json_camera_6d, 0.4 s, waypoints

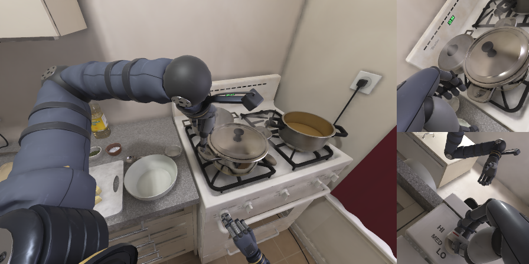R 112 348 608, -45 -51 73, -28 -69 -66, 7, tips 16 36 124, 23 58 126, 6 56 125, -10 42 56, -21 41 52. L 22 17 429, -1 79 62, -24 60 -76, 61, tips 15 -9 124, 21 -85 125, 4 -84 125, -13 -85 122, -28 -86 109. Base. Head 32 38. Camera 1471, 0 -79 -61
{"right": {"position": [0.112, 0.348, 0.608], "rotation": [-0.844, 0.508, -0.171, -0.284, -0.695, -0.661], "gripper": 0.007, "thumb": [0.016, 0.036, 0.124], "index": [0.023, 0.058, 0.126], "middle": [0.006, 0.056, 0.125], "ring": [-0.010, 0.042, 0.056], "little": [-0.021, 0.041, 0.052]}, "left": {"position": [0.022, 0.017, 0.429], "rotation": [0.971, 0.152, -0.182, -0.237, 0.599, -0.765], "gripper": 0.061, "thumb": [0.015, -0.009, 0.124], "index": [0.021, -0.085, 0.125], "middle": [0.004, -0.084, 0.125], "ring": [-0.013, -0.085, 0.122], "little": [-0.028, -0.086, 0.109]}, "base": [0.000, 0.000, 0.000], "head": [0.558, 0.662]}

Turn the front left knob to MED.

{"right": {"position": [0.112, 0.348, 0.608], "rotation": [-0.720, 0.693, 0.020, -0.539, -0.541, -0.646], "gripper": 0.000, "thumb": [0.016, 0.044, 0.121], "index": [0.022, 0.052, 0.124], "middle": [0.006, 0.053, 0.123], "ring": [-0.010, 0.044, 0.055], "little": [-0.021, 0.042, 0.051]}, "left": {"position": [0.022, 0.017, 0.429], "rotation": [0.971, 0.146, -0.190, -0.239, 0.592, -0.770], "gripper": 0.060, "thumb": [0.015, -0.008, 0.124], "index": [0.021, -0.085, 0.125], "middle": [0.004, -0.085, 0.125], "ring": [-0.013, -0.085, 0.122], "little": [-0.028, -0.086, 0.109]}, "base": [0.000, 0.000, -0.001], "head": [0.558, 0.662]}
